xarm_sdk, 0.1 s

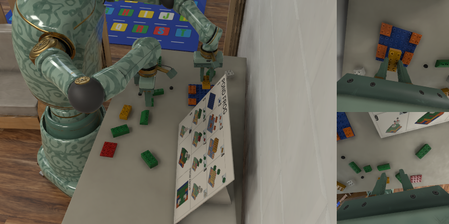R 419 -200 903, 0 -1 -100, 11 -99 1, 36. L 607 46 815, 0 -1 -100, -99 -16 0, 25. Base. Camera 633 -1115 1790, -11 69 -71, 99 16 0
right.set_servo_cartesian([419.5, -200.4, 902.8, 179.5, 0.0, 6.2])
right.set_gripper_position(276)
left.set_servo_cartesian([606.8, 45.5, 815.4, 179.8, -0.4, -81.0])
left.set_gripper_position(191)
base.move(0.0, 0.0, 0.0)

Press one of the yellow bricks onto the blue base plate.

right.set_servo_cartesian([419.4, -200.4, 902.7, 179.6, 0.0, 6.2])
left.set_servo_cartesian([612.5, 38.1, 799.7, 180.2, -0.4, -83.5])
left.set_gripper_position(0)
base.move(0.1, -0.1, 0.0)
